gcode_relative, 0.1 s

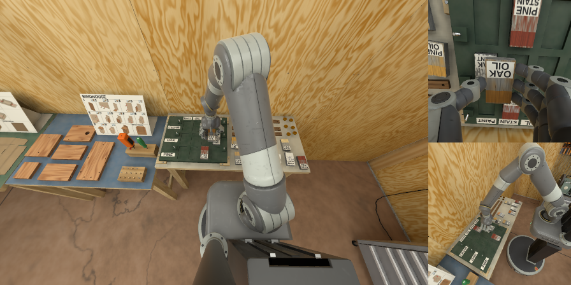R 523 180 99, 0 0 -100, 1 100 0, 45, tips 0 -35 175, 30 33 178, 0 33 178, -30 33 178. Base. Camera 7 157 879, 50 1 -87, 1 -100 0

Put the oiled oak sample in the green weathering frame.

G91 G1 X1.0 Y23.6 Z-0.8 A0.0 B0.0 C0.0 S29.6
